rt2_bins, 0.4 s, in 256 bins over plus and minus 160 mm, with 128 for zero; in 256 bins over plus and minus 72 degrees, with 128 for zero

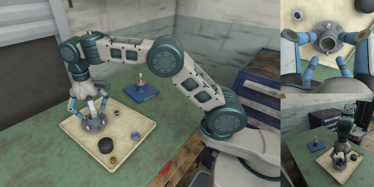R 636 300 85, 0 0 -100, 31 95 0, 73, tips 0 -46 157, 46 0 157, 0 46 157, -46 0 157. Base. Camera 156 502 525, 56 -58 -60, -73 -68 -2

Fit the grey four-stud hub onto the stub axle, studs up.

0 127 129 104 128 128 128 153 128 131 128 124 128 128 128 124 128 132 128 128 128 128 128
